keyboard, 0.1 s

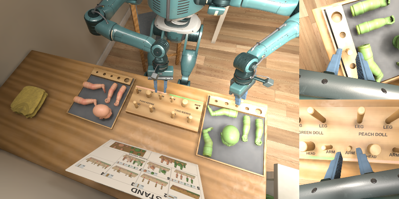R -2 655 373, -3 93 -36, -100 0 7, 32. L 363 670 311, 25 93 -28, -75 0 -66, 32. Base. Camera 755, -8 90 44, 100 8 0

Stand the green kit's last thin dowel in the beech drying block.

L> d2 f5 s1
